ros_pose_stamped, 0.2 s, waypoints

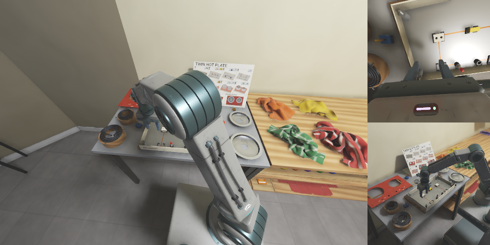R 398 405 107, 3 -1 -100, 0 -100 1, 52. Base. Camera 1 163 633, 65 11 -75, 17 -99 0
pose: {position: {x: 0.3985, y: 0.4047, z: 0.1072}, orientation: {x: 1.000, y: -0.001, z: 0.017, w: 0.004}}
gripper: {position: 0.0519}
base: {forward: 0.0000, left: 0.0000, turn_left: 0.000}

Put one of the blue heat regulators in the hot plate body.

pose: {position: {x: 0.4217, y: 0.4567, z: 0.1000}, orientation: {x: 0.999, y: -0.019, z: 0.030, w: 0.003}}
